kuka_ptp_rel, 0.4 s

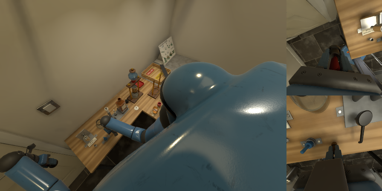R joints -20 6 86 0 -92 14, 451 -84 52, 0 0 -100, 9 -100 0, 8. L joints 11 19 90 0 -110 143, 536 308 178, -1 0 -100, -44 -90 0, 33. Torso joints 816. Base. Camera 80 -56 914, 40 -46 -79, -75 -66 0

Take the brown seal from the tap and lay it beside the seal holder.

R: PTP_REL {A1 0.10, A2 0.29, A3 -1.53, A4 0.02, A5 1.20, A6 -0.10}
R: GRIP(44.4)
L: PTP_REL {A1 -0.05, A2 0.16, A3 -0.32, A4 -0.02, A5 0.10, A6 0.04}
L: GRIP(20.0)
